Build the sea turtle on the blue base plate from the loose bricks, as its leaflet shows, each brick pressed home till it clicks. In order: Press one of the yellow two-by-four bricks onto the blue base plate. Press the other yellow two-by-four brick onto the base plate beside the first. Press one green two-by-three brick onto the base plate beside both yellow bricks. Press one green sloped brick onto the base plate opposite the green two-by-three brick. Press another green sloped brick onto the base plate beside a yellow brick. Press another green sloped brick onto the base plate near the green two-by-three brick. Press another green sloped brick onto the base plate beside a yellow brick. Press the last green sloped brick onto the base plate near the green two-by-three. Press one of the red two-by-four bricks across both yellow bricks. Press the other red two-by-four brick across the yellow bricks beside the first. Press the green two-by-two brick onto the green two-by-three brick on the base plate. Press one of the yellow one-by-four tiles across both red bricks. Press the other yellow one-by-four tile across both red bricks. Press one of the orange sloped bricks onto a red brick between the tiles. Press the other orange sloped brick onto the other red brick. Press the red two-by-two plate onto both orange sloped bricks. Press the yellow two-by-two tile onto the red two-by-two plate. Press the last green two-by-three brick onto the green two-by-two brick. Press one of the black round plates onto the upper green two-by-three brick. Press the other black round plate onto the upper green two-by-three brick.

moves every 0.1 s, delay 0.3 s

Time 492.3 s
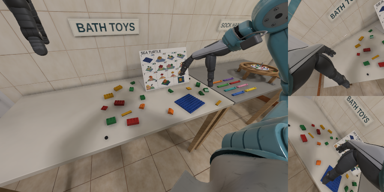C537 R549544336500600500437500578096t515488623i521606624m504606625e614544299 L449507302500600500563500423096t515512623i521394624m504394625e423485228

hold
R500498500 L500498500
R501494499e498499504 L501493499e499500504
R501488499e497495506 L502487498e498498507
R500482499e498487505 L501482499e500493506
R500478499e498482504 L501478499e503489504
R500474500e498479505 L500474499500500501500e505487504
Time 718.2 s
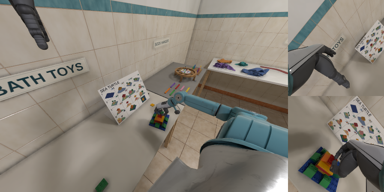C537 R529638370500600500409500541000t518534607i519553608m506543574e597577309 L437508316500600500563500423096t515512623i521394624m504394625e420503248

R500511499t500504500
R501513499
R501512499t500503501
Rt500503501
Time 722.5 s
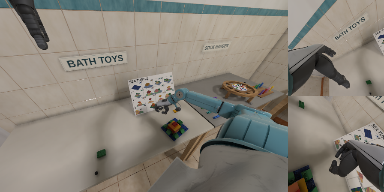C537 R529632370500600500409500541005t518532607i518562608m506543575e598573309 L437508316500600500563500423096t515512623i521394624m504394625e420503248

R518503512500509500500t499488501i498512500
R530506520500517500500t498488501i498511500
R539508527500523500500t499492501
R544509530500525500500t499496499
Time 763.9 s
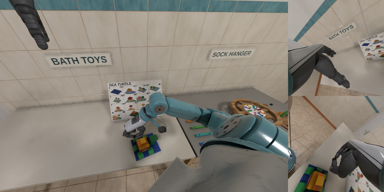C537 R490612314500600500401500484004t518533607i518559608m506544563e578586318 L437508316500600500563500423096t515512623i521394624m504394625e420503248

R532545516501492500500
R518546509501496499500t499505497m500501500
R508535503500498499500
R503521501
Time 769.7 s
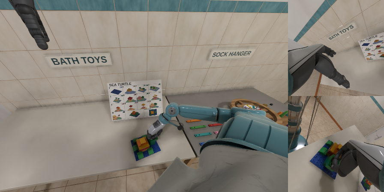C537 R513640327500600501407500465000t517538607i519551607m506543574e598575309 L437508316500600500563500423096t515512623i521394624m504394625e420503249

Rt501506497i500498500m500500497
Rt501505498m500500497
R501502499t501503498i499502501m500500499
R501499500t501498500i499508503m500500502
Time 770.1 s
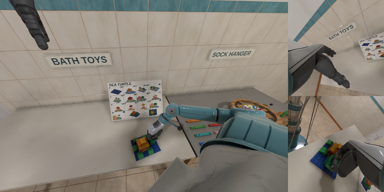C537 R513641327500600501406500465000t517537606i520549605m506543571e597575309 L437508316500600500563500423096t515512623i521394624m504394625e420503249

R502492503500501500500t500495501i498512502m500500505
R505485509500504500500t500499500i499507502m500500503
R512486521500516500500t500495500i499507501m500500502
R518491534500528500500t500491501i499509500
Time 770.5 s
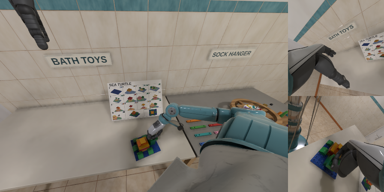C537 R513640326500600500407500464000t518538606i519551606m506543570e598575309 L437508316500600500563500423096t515512623i521394624m504394625e420503248

R521493541500533500500i499508500e513483492
R522493543500534500500
R523494544500534500500t500498499
R523494544500534500500
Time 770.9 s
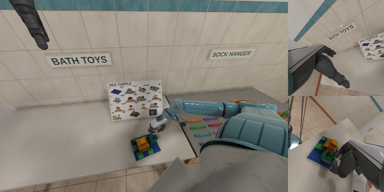C537 R518635335500600500401500487007t518531607i518563608m507543574e602566309 L437508316500600500563500423096t515512623i521394624m504394625e420503249

R523495545500534500500
R524496545500534499500
R524497545501534499500
R523499545501534500500
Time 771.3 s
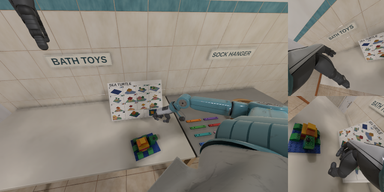C537 R528632354500600499407500537015t518526607i517568608m506543574e605565305 L437508316500600500563500423096t515512623i521394624m504394625e420504249

R522501545500534500500
R523504544500535499500
R522509543501535499500
R521514542501533499500
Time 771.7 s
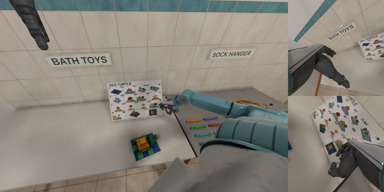C537 R538631374499600499437500578015t518526606i517568608m506543574e604570305 L437508316500600500563500423096t515512623i521394624m504394625e420504249

R518522536501528500500
R513529527500521500500
R506527515500511499500
R501519506
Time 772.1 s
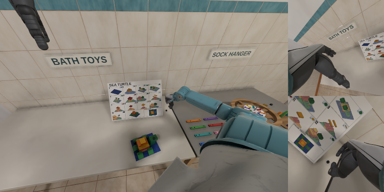C537 R548635393499600499484501599015t518526606i517568608m506543574e595578310 L437508316500600500563500423096t515512623i521394624m504394625e420504249

R499510501
R499504500
hold
hold
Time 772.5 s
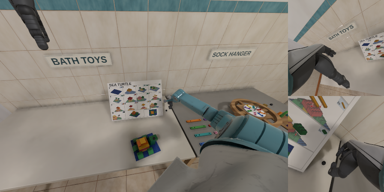C537 R552645400499600499504501600015t518526606i517568608m506543574e586586312 L437508316500600500563500423096t515512623i521394624m504394625e420504248

hold
R497495499
R495491497
R493495496
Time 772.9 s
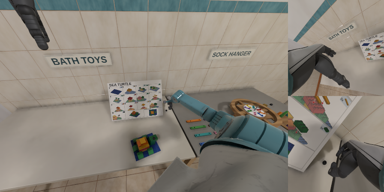C537 R552646400500600500503500600015t518526606i517568608m506543574e585586312 L437508316500600500563500423096t515512623i521394624m504394625e420504248

R492501496
R494505498
R498506500
hold
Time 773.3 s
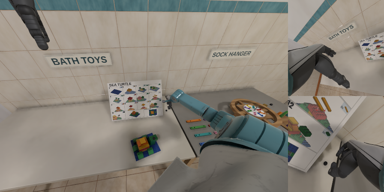C537 R550644399500600500503500600015t518526606i517568608m506543574e586586312 L437508316500600500563500423096t515512623i521394624m504394625e420504249

R500501500
hold
hold
hold
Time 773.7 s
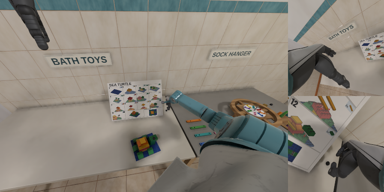C537 R549646399500600500503500600015t518526606i517568608m506543574e585587312 L437508316500600500563500423096t515512623i521394624m504394625e420504249

R500508500501501499500
R500516500
R500521500
R501522501
R500520500
R500515500
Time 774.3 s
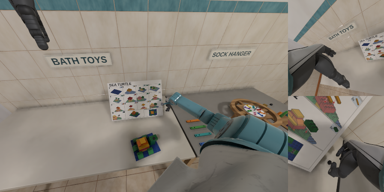C537 R549650399500600500504500600015t518526606i517568608m506543574e583589311 L437508316500600500563500423096t515512623i521394624m504394625e420504249

R500510500
R501506500
R500504500
R500502500
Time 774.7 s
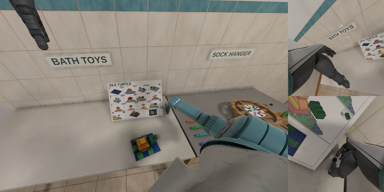C537 R549658399500600500504500600015t518526606i517568608m506543574e580592311 L437508316500600500563500423096t515512623i521394624m504394625e420504248

hold
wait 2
Rt500503501i500498501
Rt500505501i500496501
Rt500505500
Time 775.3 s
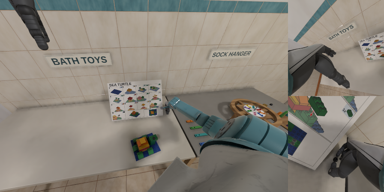C537 R549659399500600501504499600015t518526606i517567607m506543574e579592311 L437508316500600500563500423096t515512623i521394624m504394625e420504249

Ri500495500
Ri500495500
Rt500502500i500495500
Rt500502500i500496500
Rt500499500i500500501
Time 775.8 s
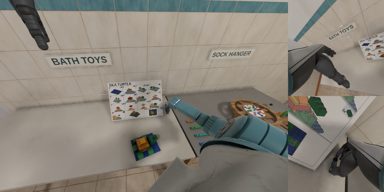C537 R549659399500600501504499600008t518531606i518563608m506543574e579592311 L437508316500600500563500423096t515512623i521394624m504394625e420504249

Rt500500499i500499499m500500499
Rt501503498i501497498m500500497
R500501499
R500498499i500496499m500500497
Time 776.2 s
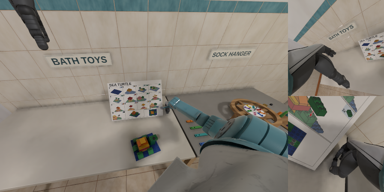C537 R549659400500600501504499600005t517531606i518559608m507543574e579592311 L437508316500600500563500423096t515512623i521394624m504394625e420504249

R500494500t500503499i500496499m500500497
R500491501i501495499m500500497
R500490500m500500497
R500489500
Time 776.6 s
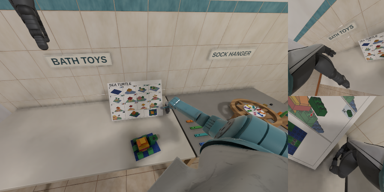C537 R549658399500600501504499600003t518533606i518559607m507543570e580592311 L437508316500600500563500423096t515512623i521394624m504394625e420504248

R500488500m500500497
R500490500
R500493500m500500497
hold
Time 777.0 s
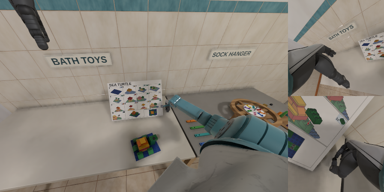C537 R549654399500600501504499600003t518533606i519559608m507543567e581591311 L437508316500600500563500423096t515512623i521394624m504394625e420504249

R500499500
Rm500501499
hold
hold
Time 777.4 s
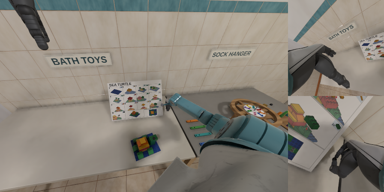C537 R549651399500600501504499600003t518533606i519559608m507544563e582590311 L437508316500600500563500423096t515512623i521394624m504394625e420504248

R500489499
R499475497500499500500
R495460490500493500500
R490452482500485500500
R485458473500477500500
R482469467499471500500
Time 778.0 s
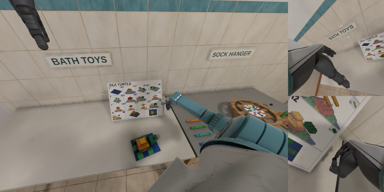C537 R549646398501600501504499600004t518533606i519559608m507544563e585588311 L437508316500600500563500423096t515512623i521394624m504394625e420504248

R480480464499469500500
R479487463499468501500
R479493462499468501500
R479497462499468500500
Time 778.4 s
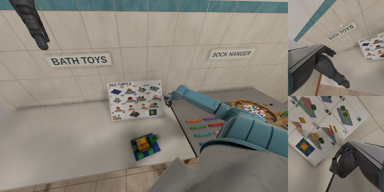C537 R543629388501600501473499596004t518533606i519559608m507544563e597576309 L437508316500600500563500423096t515512623i521394624m504394625e420504249

R479501462499468500500
R479503462499468501500
R479506462499469501500
R479507462500469500500
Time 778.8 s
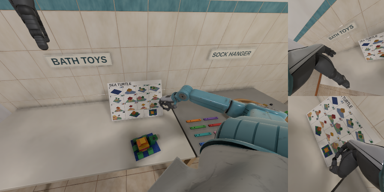C537 R534625372500600501432500573004t518533606i519559608m507544563e604568306 L437508316500600500563500423096t515512623i521394624m504394625e420504249

R479508463500468500500
R480510463499468500500
R480512463499469500500
R481513464499470500500
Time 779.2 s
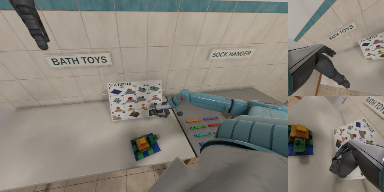C537 R525627355500600501406500534004t518533606i519559608m507544563e604564307 L437508316500600500563500423096t515512623i521394624m504394625e420504249

R483513469499472501500
R486513475500476501500
R490512482500486500500i500495497m500501500
R494511490500494500500
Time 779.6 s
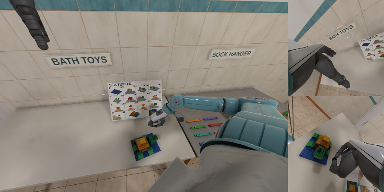C537 R516632339501600500401501487004t518533606i519559608m507544563e600566312 L437508316500600500563500423096t515512623i521394624m504394625e420504248

R498506496
R500502499
hold
hold
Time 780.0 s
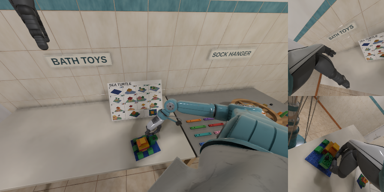C537 R511638330500600500407500464004t518533606i518559608m507545563e595574312 L437508316500600500563500423096t515512623i521394624m504394625e420504249

R500500500
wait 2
R500505500
R500509500499500499500
R500508499
R501505498
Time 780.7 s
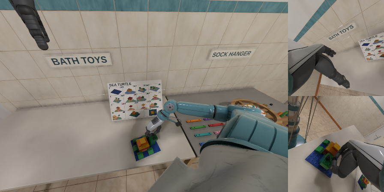C537 R511638330500600500407500464004t518533606i518559608m507545563e595574312 L437508316500600500563500423096t515512623i521394624m504394625e420504248

R501503499
hold
R500501500
R499502499
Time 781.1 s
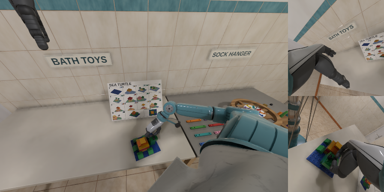C537 R512641330500600499407500464004t518533606i518559608m507545563e595576311 L437508316500600500563500423096t515512623i521394624m504394625e420504248

R499502500t499502499
R499502501
hold
R499502500
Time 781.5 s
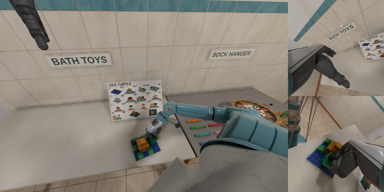C537 R512641330501600500407500464004t518533606i518559608m507545563e595576311 L437508316500600500563500423096t515512623i521394624m504394625e420504249

hold
R500503500
hold
hold
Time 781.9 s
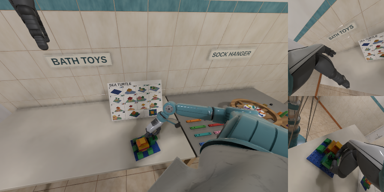C537 R511641330501600499407500464004t518533606i518559608m507545563e594577312 L437508316500600500563500423096t515512623i521394624m504394625e420504249

R501501500
R502499500
hold
R501500500
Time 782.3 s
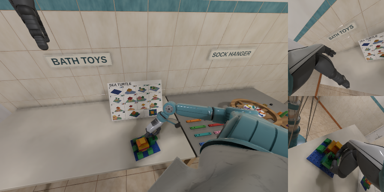C537 R511641330500600499407500464004t518533606i518559608m507545563e594577312 L437508316500600500563500423096t515512623i521394624m504394625e420504249

hold
R500500501
R499500500
R498500499
R499500499
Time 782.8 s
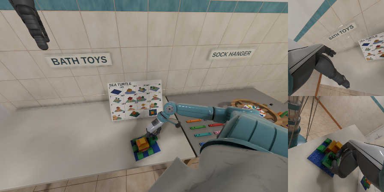C537 R512641330500600499407500464004t518533607i518558608m507545563e595576311 L437508316500600500563500423096t515512623i521394624m504394625e420504249

R501500499
R501500500
hold
hold
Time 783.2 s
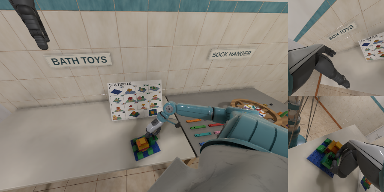C537 R511641330501600499407500464004t518533607i518558608m507545563e595576311 L437508316500600500563500423096t515512623i521394624m504394625e420504248

R500501500
hold
hold
hold
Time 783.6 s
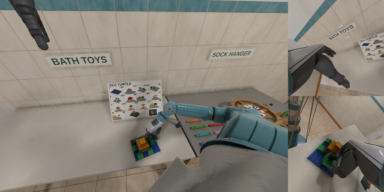C537 R512641330500600499407500464004t518533607i518558608m507545563e595576311 L437508316500600500563500423096t515512623i521394624m504394625e420504248

R500501500
R499501499500501500500
hold
R499501498
hold
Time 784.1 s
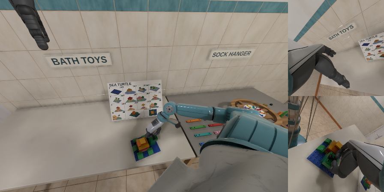C537 R512641330500600499407500464004t518533607i518558608m507545563e595576311 L437508316500600500563500423096t515512623i521394624m504394625e420504249

R501501499
R501501501
hold
hold
